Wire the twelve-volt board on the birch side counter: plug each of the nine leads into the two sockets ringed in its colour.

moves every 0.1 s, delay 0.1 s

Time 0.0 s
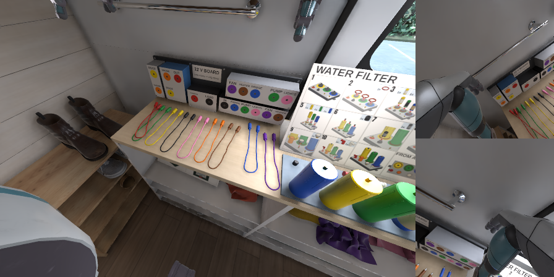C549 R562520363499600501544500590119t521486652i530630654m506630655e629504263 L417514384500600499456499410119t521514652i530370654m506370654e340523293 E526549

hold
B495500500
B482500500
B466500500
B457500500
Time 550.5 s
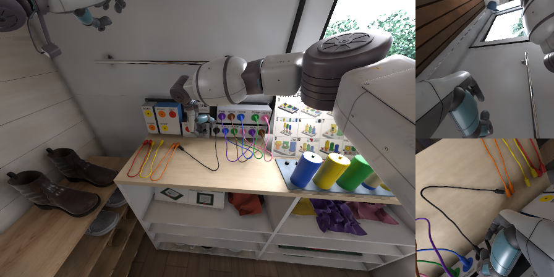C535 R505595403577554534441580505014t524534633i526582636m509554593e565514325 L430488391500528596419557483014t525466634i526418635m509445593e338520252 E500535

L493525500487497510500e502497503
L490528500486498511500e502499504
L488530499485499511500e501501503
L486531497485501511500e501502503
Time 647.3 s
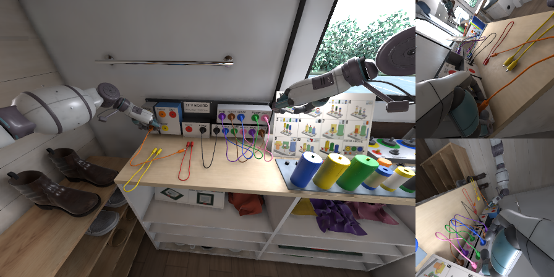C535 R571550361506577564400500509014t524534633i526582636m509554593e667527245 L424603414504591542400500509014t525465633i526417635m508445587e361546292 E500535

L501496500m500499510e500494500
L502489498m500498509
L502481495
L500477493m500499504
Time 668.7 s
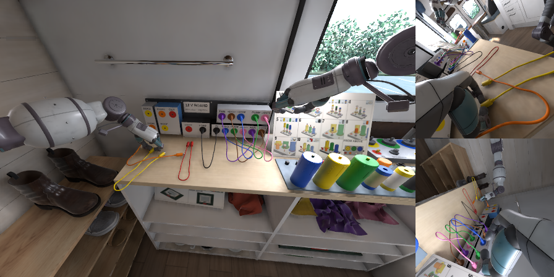C535 R571550361506577564400500509014t524534633i526582636m509554593e667527245 L433615385504598519401501516000t524456632i527427634m509444578e355545286 E500535

Lt501494497i501506497m500501503
Lt500503500i499497500m500502509
Lt500509501i499491501m500501508
Lt500510501i499490501m500502510
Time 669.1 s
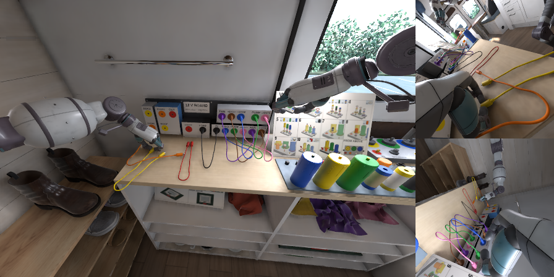C535 R571550361506577564400500509014t524534633i526582636m509554593e667527245 L433615385504598519401501516000t524457633i527427634m509445582e355545286 E500535

Lt500509501i498491502m500500507
Lt500504500i498493501
Lt500502500i499494502
L500501499t500499500
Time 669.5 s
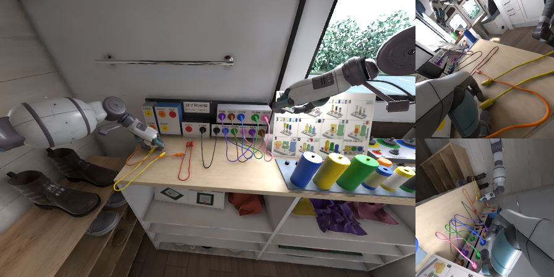C535 R571550361506577564400500509014t524534633i526582636m509554593e667527245 L433615385504598519401501516014t524467633i526418634m509446592e355545286 E500535

L500496498
L499490496
L498484494i500500501
L497482493i500503500
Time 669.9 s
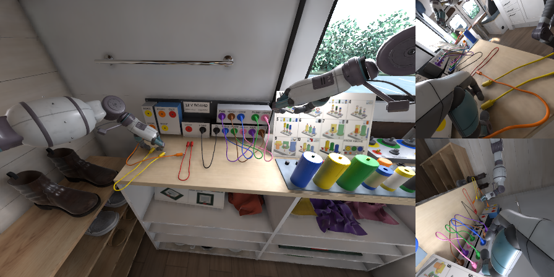C535 R571550361506577564400500509014t524534633i526582636m509554593e667527245 L433613384504598519401501516016t524466633i525414636m509446592e354544284 E500535

L498485495i500504499
L500490497
L500496499i500501499
hold
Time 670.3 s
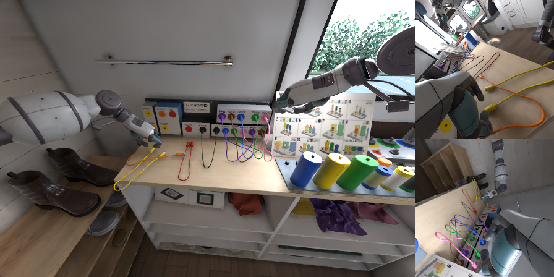C535 R571550361506577564400500509014t524534633i526582636m509554593e667527245 L433607382504598520401500516014t524466633i526418635m509446592e353543283 E500535

hold
hold
L500500501503500500500
L500501503506500499500
L500505505508499499500e493501490
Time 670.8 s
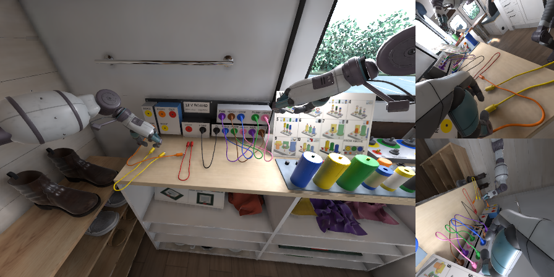C535 R571550361506577564400500509014t524534633i526582636m509554593e667527245 L432607383504598521401500516013t524465633i526417635m509446592e353543282 E500535

L499509505509499499500e493502490
L500514504507499499500e496505494
L500517501e498507497
L500515495
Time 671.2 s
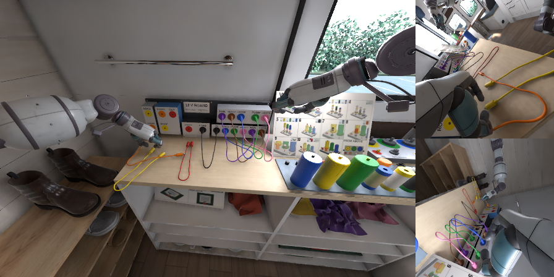C535 R571550361506577564400500509014t524534633i526582636m509554593e667527245 L432612385505595532401500515013t524466633i526417635m509446592e351545280 E500535

L499510489
L497503485
L497501483
L498500489
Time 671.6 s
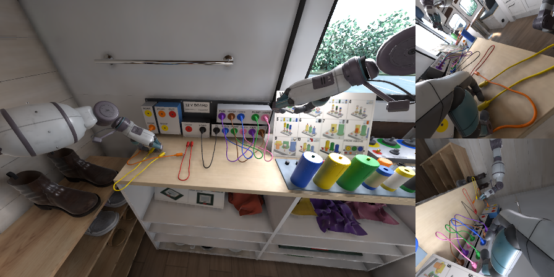C535 R571550361506577564400500509014t524534633i526582636m509554593e667527245 L432615381505595532401500515013t524466633i526418635m509446592e349546276 E500535

L500500497
L501500505
L502500508
L501500507
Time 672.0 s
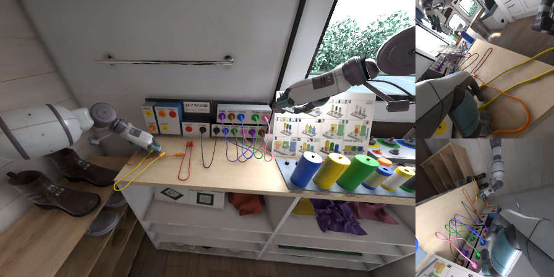C535 R571550361506577564400500509014t524534633i526582636m509554593e667527245 L432615379505595532401500515013t524466633i526418635m509446592e348546275 E500535

hold
hold
hold
L500501500497500501500
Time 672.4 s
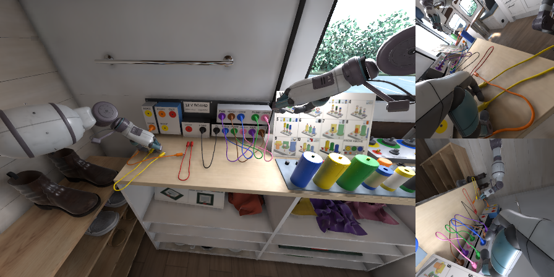C535 R571550361506577564400500509014t524534633i526582636m509554593e667527245 L432615381505595532401500515013t524466633i526418635m509446592e348546276 E500535

L500503501494501501500
L501505502491501501500e510497514
L501506502490500501500
L500506501492500502500
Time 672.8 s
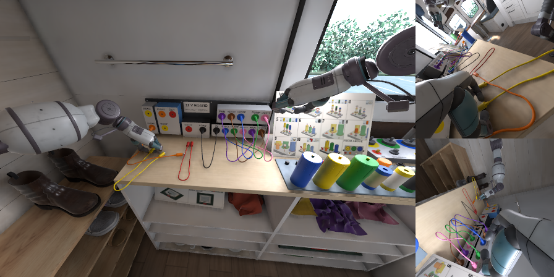C535 R571550361506577564400500509014t524534633i526582636m509554593e667527245 L432615381504598522401501515013t524465633i526418634m509446592e352546281 E500535

L500507501494500502500i500499502
L500506501497500501500
L499506500t501498500i500501501m500500499
Lt501496499i500503500m500500496
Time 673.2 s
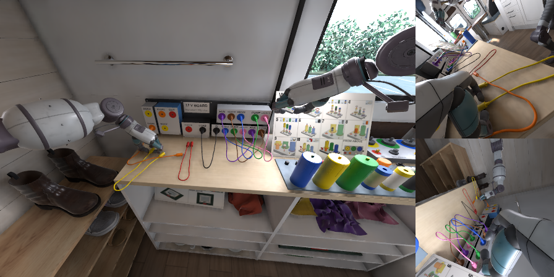C535 R571550361506577564400500509014t524534633i526582636m509554593e667527245 L432616381503599516401501515013t524465633i526419634m509446592e354545284 E500535

Lt501495498i501504499
Lm500500496
Lt500497499m500500496
Li500502501m500500496
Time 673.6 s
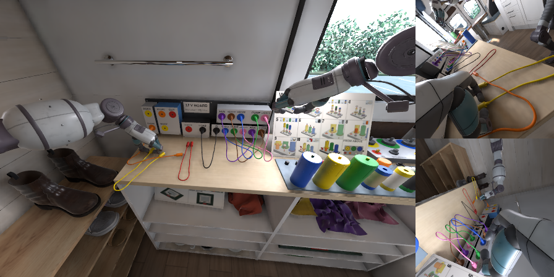C535 R571550361506577564400500509014t524534633i526582636m509554593e667527245 L432616381503599516401501515006t525460631i527422632m509446587e354546283 E500535

Lm500500496
Lt500497500i500504501m500500496
L499504500t501494498i501507499m500500496
L499503500t501493498i501507499m500500497
